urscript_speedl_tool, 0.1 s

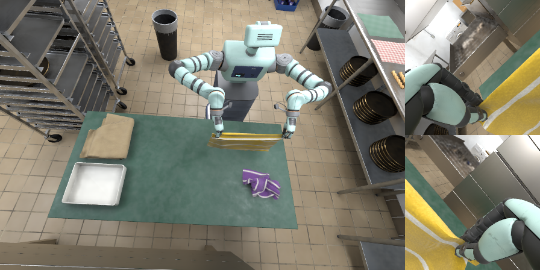R 139 855 410, 2 98 -20, 9 -21 -97, 0, tips 14 29 106, 18 42 105, 3 43 106. L 499 855 416, 1 98 -21, -2 21 98, 0, tips 12 -32 105, 18 -42 106, 5 -42 105. Base. Camera 1147, 6 90 43, 100 -7 0

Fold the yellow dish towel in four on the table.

speedl(in_tool([0.000, 0.000, 0.000, 0.00, 0.00, 0.00]), a=5) # right
rq_move(255) # right
set_thumb([0.000, 0.000, 0.000]) # right
set_index([0.000, 0.000, 0.000]) # right
set_middle([0.000, 0.000, 0.000]) # right
speedl(in_tool([0.000, 0.000, 0.000, 0.00, 0.00, 0.00]), a=5) # left
rq_move(255) # left
set_thumb([0.000, 0.000, 0.000]) # left
set_index([0.000, 0.000, 0.000]) # left
set_middle([0.000, 0.000, 0.000]) # left
set_base([0.000, 0.000, 0.00])
